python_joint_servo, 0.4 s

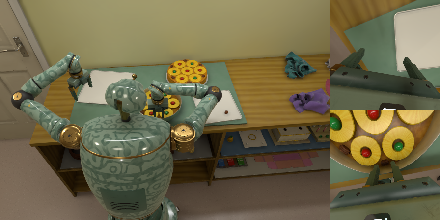R joints 107 36 -79 131 -126 122 48, 405 -119 57, -1 -1 -100, 9 -100 1, 33. L joints 137 62 -96 111 -117 129 66, 487 307 167, 0 1 -100, 89 -46 0, 110. Torso joints 148. Base. Camera -464 -189 1078, 67 3 -75, 2 -100 -2
right.servo_j([1.876, 0.633, -1.387, 2.292, -2.200, 2.133, 0.838])
right.gripper.move(0.033)
left.servo_j([2.395, 1.081, -1.681, 1.938, -2.047, 2.258, 1.158])
left.gripper.move(0.110)
torso.move(0.148)
base.move(0.000, 0.000, 0.000)

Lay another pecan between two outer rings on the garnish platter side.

right.servo_j([2.026, 0.835, -1.372, 2.287, -2.060, 2.180, 0.448])
right.gripper.move(0.040)
